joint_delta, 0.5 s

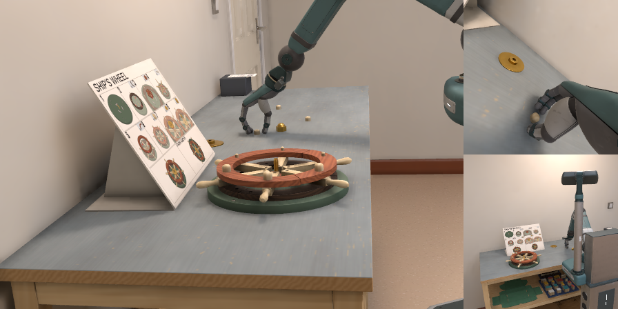R joints 13 44 98 1 0, 671 -122 15, 0 0 -100, 98 -22 0, 32, tips 16 24 124, 24 71 125, 7 70 125. Torso joints 597. Base. Camera 341 1669 417, 22 -94 -25, -98 -21 -7

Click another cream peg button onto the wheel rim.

R500500500500500485t499507500i500491500m500490500
